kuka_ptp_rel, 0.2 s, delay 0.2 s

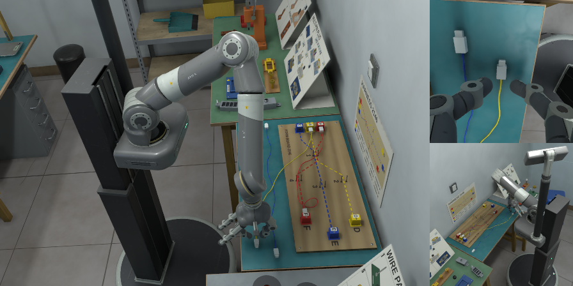R joints -15 56 -46 123 -92 -45 -86, 448 -181 853, 1 2 -100, -98 -19 -1, 24, tips 0 -25 176, 30 118 162, 0 22 178, -30 122 159. Torso joints 853. Base. Camera 620 -1049 2130, -22 70 -68, 97 20 -11

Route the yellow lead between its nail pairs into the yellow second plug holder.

PTP_REL {A1 0.02, A2 0.07, A3 0.07, A4 -0.02, A5 0.11, A6 0.05, A7 -0.08}
GRIP(23.9)
SET_index({index_x 0.0, index_y 1.4, index_z -1.8})
